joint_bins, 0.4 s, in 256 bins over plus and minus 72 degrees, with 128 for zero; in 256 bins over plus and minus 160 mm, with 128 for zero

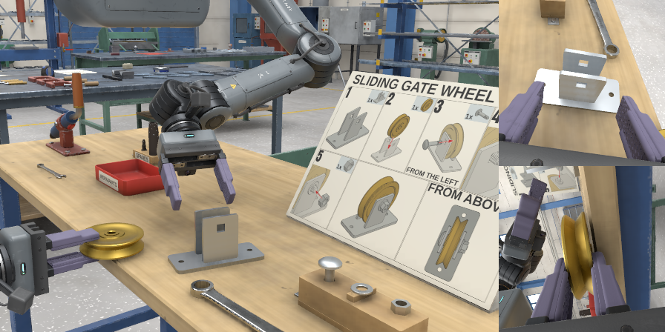R joints 45 46 -94 47 -43 90 -91, 398 -288 16, -5 100 -2, 0 -2 -100, 24. L joints 51 9 -103 96 26 -76 -112, 467 -123 84, 78 -19 -60, -24 -97 0, 78. Torso joints 513. Base. Camera 1180 -567 355, -77 58 -25, 60 80 1

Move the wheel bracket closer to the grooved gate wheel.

131 134 127 135 126 128 128 0 129 128 126 127 130 128 129 212 128 128 128 128
